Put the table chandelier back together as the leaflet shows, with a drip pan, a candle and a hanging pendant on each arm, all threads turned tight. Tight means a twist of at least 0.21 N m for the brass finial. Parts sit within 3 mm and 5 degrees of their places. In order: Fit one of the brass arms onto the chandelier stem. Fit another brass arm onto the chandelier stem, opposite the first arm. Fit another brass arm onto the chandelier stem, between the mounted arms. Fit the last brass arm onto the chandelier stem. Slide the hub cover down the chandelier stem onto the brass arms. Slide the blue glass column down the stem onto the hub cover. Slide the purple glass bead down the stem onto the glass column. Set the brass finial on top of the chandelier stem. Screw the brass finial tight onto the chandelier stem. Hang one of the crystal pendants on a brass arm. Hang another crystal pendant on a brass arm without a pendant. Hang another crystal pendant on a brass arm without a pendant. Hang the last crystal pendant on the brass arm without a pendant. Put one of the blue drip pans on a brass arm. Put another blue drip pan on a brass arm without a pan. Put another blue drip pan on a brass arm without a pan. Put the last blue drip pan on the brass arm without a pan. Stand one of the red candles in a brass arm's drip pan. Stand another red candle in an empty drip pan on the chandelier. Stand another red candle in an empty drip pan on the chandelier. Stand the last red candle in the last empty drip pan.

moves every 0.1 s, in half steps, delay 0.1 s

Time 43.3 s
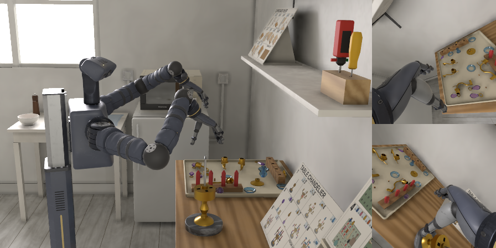C515 R524629671500600500596500528096t515488623i521606624m504606625r487607622l472604602e477620598 L515614771500600500404500471096t515512623i521394624m504394625r487393622l472396602e442597821

hold
L483494503501502497500
L456484504502506495500
L433474507503508489500
L416470510504510486500
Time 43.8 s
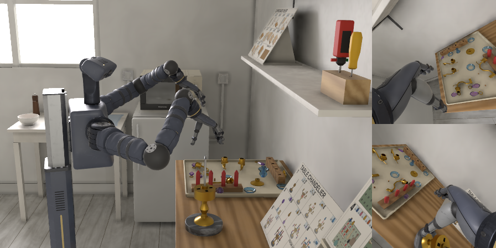C515 R524629671500600500596500528096t515488623i521606624m504606625r487607622l472604602e477620598 L509612772503600500404503474096t515512623i521394624m504394625r487393622l472396602e439597823

L403466510504512486500
L390462513503512485500e425494546
L381458513502514483500e415494545
L379456512502516483500e410498541
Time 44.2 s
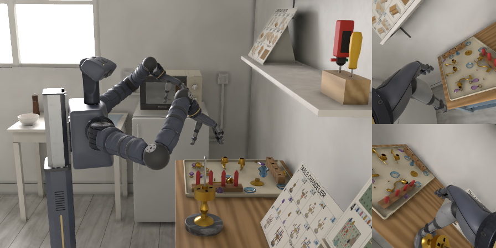C515 R524629671500600500596500528096t515488623i521606624m504606625r487607622l472604602e477620598 L487604775516599503403516482096t515512623i521394624m504394625r487393622l472396602e425597833

L379456512502516483500
L379456512502516483500
L378456515502514483500
L378458515502514483500
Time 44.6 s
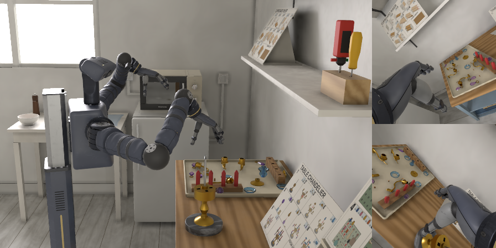C515 R524629671500600500596500528096t515488623i521606624m504606625r487607622l472604602e477620598 L461594778531595502405531494096t515512623i521394624m504394625r487393622l472396602e405598841

L378458515499516482500
L378456515499516482500
L378456515499516482500
L379456512497516483500
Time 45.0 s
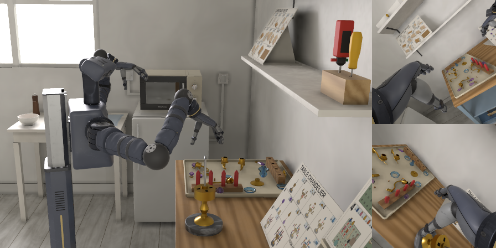C515 R524629671500600500596500528096t515488623i521606624m504606625r487607622l472604602e477620598 L435585781545589498411545504096t515512623i521394624m504394625r487393622l472396602e384603845

L380456514497516483500e425532493
L380456514497516483500
L390462513496514484500
L408468512497512486500
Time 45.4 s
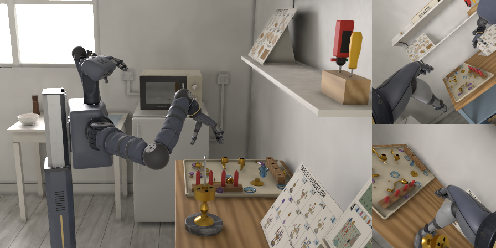C515 R524629671500600500596500528096t515488623i521606624m504606625r487607622l472604602e477620598 L407575784558581490420558514096t515512623i521394624m504394625r487393622l472396602e366611844

L423472510499510489500
L436476508498510492500
L457482505497508495500
L481492503
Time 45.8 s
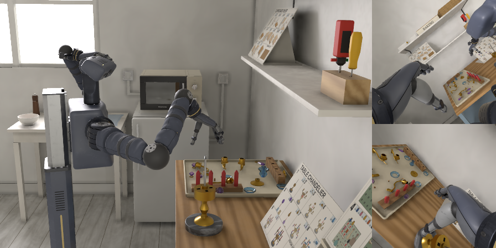C515 R524629671500600500596500528096t515488623i521606624m504606625r487607622l472604602e476620598 L394570785562577485425564517096t515512623i521394624m504394625r487393622l472396602e365611843

hold
L500500500
hold
R490502490500494500500
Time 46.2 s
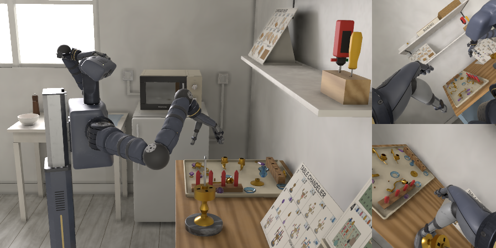C515 R524629671500600500596500528096t515488623i521606624m504606625r487607622l472604602e476620598 L393570786562577485425564518096t515512623i521394624m504394625r487393622l472396602e365611843

R476504472500488500500
R457510446500478500500
R439514424500466500500
R426516408500458500500
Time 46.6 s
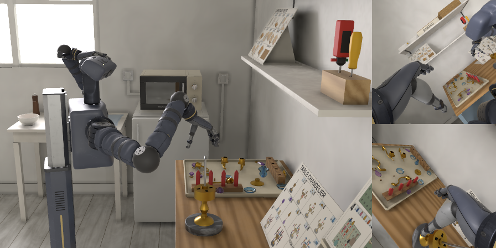C515 R517631663500600500591500541096t515488623i521606624m504606625r487607622l472604602e468620590 L393570786562577484425564518096t515512623i521394624m504394625r487393622l472396602e365611843

R421518402501456502500
R422518404501456502500e328464449
R428516412501460502500e348472472
R442512429503468501500e389488490
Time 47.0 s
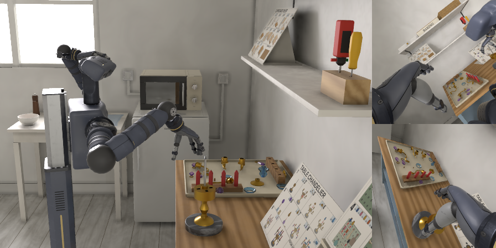C515 R500634642500600499573500568096t515488623i521606624m504606625r487607622l472604602e433615575 L392570785562577484425564518096t515512623i521394624m504394625r487393622l472396602e365611843

R461510451501476502500
R479506470500486500500
hold
hold
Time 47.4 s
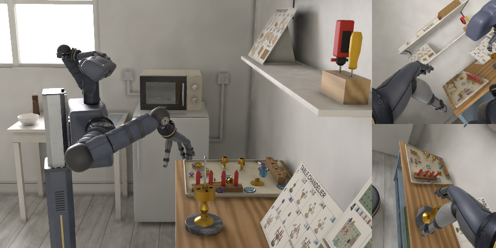C515 R493636632501600500562499578096t515488623i521606624m504606625r487607622l472604602e415613574 L392570785562577485425564518096t515512623i521394624m504394625r487393622l472396602e365611843

hold
R500496500 L500496500e500496500
R500486500e502486499 L500486500e497486499
R500474500e500474500 L500474500e497474499
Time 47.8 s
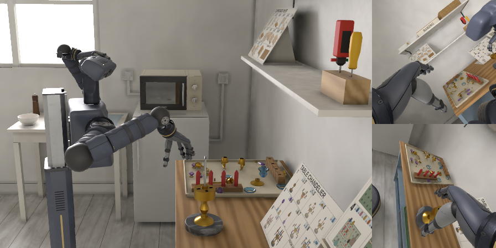C515 R493635633500600500562500578096t515488623i521606624m504606625r487607622l472604602e415613574 L392569786562577485425564518096t515512623i521394624m504394625r487393622l472396602e366610843

R500464500e500460500 L500462500e497464499
R500454500e500456500 L500452500e503450501
R500444500e504454500 L499444498e512438500
R500446500e504456500 L499448498e512442500
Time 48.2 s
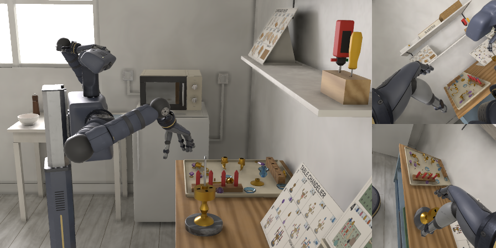C515 R493626633500600500562500578096t515488623i521606624m504606625r487607622l472604602e416605574 L393559786562577484425564518096t515512623i521394624m504394625r487393622l472396602e366602843

R500456500e503458501 L500456500e504454500
R500462500e500462500 L501462502e498462501
R500458500e500460500 L500460500e500460500
R500458500e500458500 L500458500e500458500
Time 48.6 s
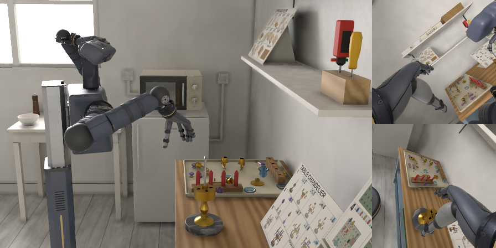C515 R493616633500600500562500578096t515488623i521606624m504606625r487607622l472604602e416596574 L393550786562577485425564518096t515512623i521394624m504394625r487393622l472396602e368591844

R500458500e500458500 L500456500e500456500
R500458500e500456500 L500456500e497458499
R500460500e498456501 L500460500e497460499
R500460500e500460500 L498462501e500462500
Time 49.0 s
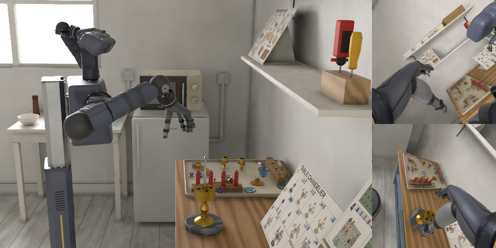C515 R493607633500600500562500578096t515488623i521606624m504606625r487607622l472604602e416587574 L393540786562577485425564518096t515512623i521394624m504394625r487393622l472396602e367581844

R500462500e500462500 L500462500e498462501
R500468500e496458500 L500466500e488470500
R500476500e494462501 L500476500e483484498
Le487494498
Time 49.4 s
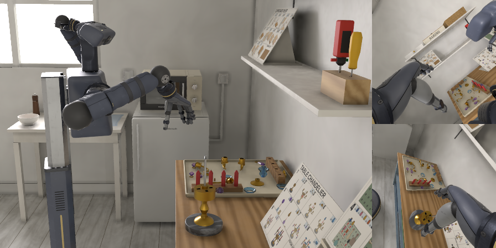C515 R493598633500600500562500578096t515488623i521606624m504606625r487607622l472604602e415575574 L393532786562577485425564518096t515512623i521394624m504394625r487393622l472396602e365573843

hold
hold
L502498499
hold
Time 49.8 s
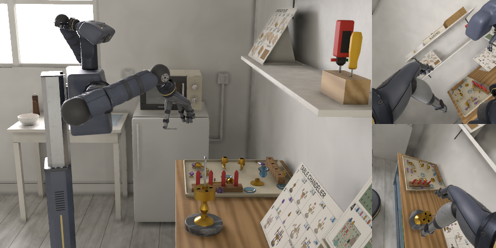C515 R493598633500600500562500578096t515488623i521606624m504606625r487607622l472604602e415575574 L393532786562577485425564518096t515512623i521394624m504394625r487393622l472396602e365573843

hold
B500500495
B501500485
B502500472
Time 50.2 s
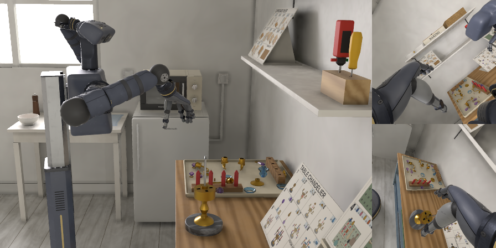C515 R492598632500600500563500578096t515488623i521606624m504606625r487607622l472604602e415575574 L393532786562577484426564518096t515512623i521394624m504394625r487393622l472396602e366573843

R501500497 B503500460
L503500498 B504500449
B505500441
R499500498 B505500434
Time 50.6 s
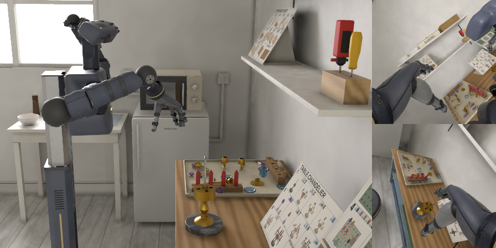C515 R481598616500600500575500567096t515488623i521606624m504606625r487607622l472604602e395575571 L408532783559577474429564530096t515512623i521394624m504394625r487393622l472396602e390573845

B505500429
B506500425
B506500424
B506500425
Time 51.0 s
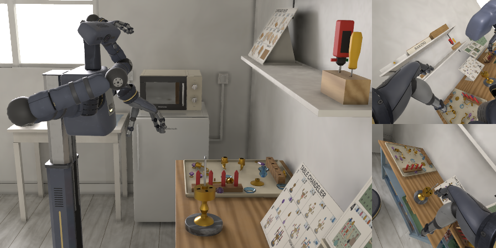C515 R461598597500600500588500548096t515488623i521606624m504606625r487607622l472604602e366575573 L427532777552577462438564545096t515512623i521394624m504394625r487393622l472396602e424573841

B505500429
B505500434
R498498501 B504500441
B504500450
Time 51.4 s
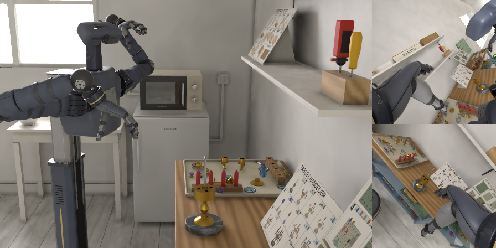C515 R442598586500600500595500531096t515488623i521606624m504606625r487607622l472604602e347575578 L442532768544577453447564556096t515512623i521394624m504394625r487393622l472396602e447573833

B503500461
B502500473
R501500502 B501500485
R501500502 L497500504 B504500495
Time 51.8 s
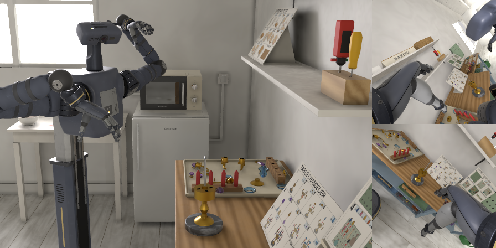C515 R429598580500600500598500521096t515488623i521606624m504606625r487607622l472604602e333575584 L449532762538577449454564561096t515512623i521394624m504394625r487393622l472396602e464573825

B515500500
R504500500 B531500501
B543500500
B549500499
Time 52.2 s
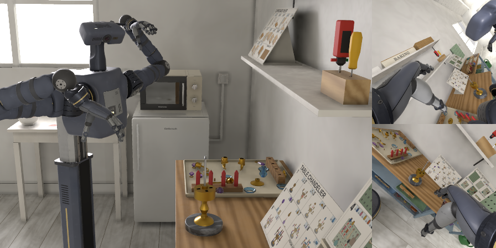C515 R439598576501600500598499521096t515488623i521606624m504606625r487607622l472604602e343575580 L459531758539576448454565561096t515512623i521394624m504394625r487393622l472396602e476573820

B548500499
B540500500
B526500500
hold
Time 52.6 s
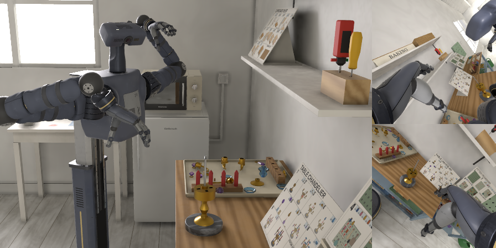C515 R457599569500600500598500521096t515488623i521606624m504606625r487607622l472604602e357575574 L477532750538577449453564561096t515512623i521394624m504394625r487393622l472396602e490573814

B500500504
L489498504 B499500512
B500500520
B500500526
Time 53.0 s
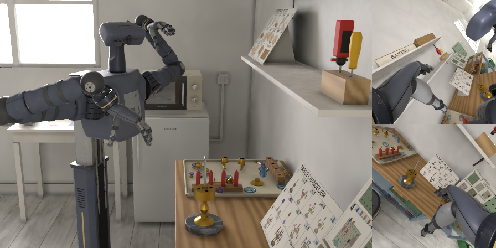C515 R459598570501600500597499523096t515488623i521606624m504606625r487607622l472604602e363575571 L474531753540576449452564560096t515512623i521394624m504394625r487393622l472396602e488573815

B500500532
R501500502 B500500538
B500500544
R498498501 L495500503 B499500549
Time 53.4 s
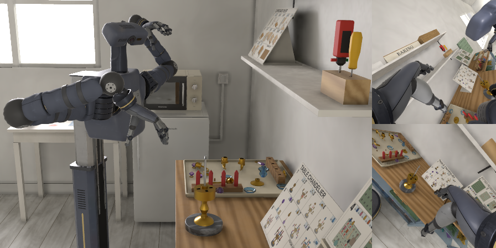C515 R472598575500600500595500533096t515488623i521606624m504606625r487607622l472604602e372575567 L469532757544577454446564555096t515512623i521394624m504394625r487393622l472396602e479573820

B499500555
B500500560
B501500564
R501500502 B500500568
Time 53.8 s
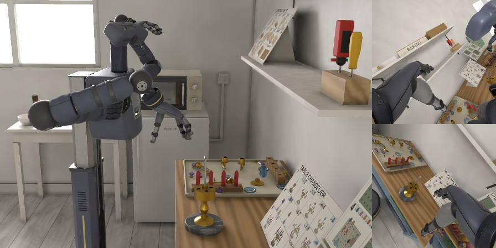C515 R491598585500600500587500549096t515488623i521606624m504606625r487607622l472604602e394575561 L457532765552577462438564545096t515512623i521394624m504394625r487393622l472396602e457573828

B500500572
B500500575
B500500577
B500500580
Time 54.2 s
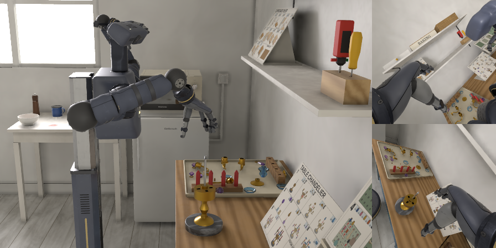C515 R514598604500600500574500567096t515488623i521606624m504606625r487607622l472604602e424575559 L440532772559577474429564530096t515512623i521394624m504394625r487393622l472396602e427573833

B500500582
R501500502 B500500583
B500500583
B500500583
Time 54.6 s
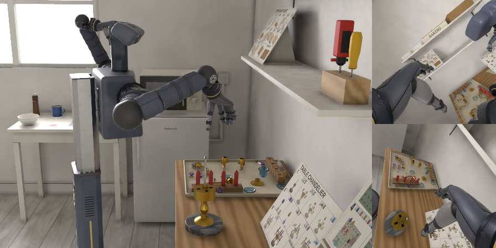C515 R533598631500600500555500583096t515488623i521606624m504606625r487607622l472604602e457575564 L420532774563577490424564511096t515512623i521394624m504394625r487393622l472396602e392573830

B499500583
B499500582
B500500580
B500500577
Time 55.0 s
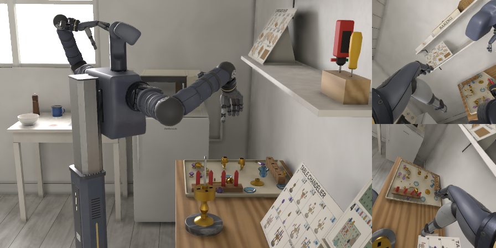C515 R546598665500600500530500595096t515488623i521606624m504606625r487607622l472604602e496575582 L397532771564577508424564489096t515512623i521394624m504394625r487393622l472396602e350573815

B500500574
B500500571
B500500568
R499500498 B500500563
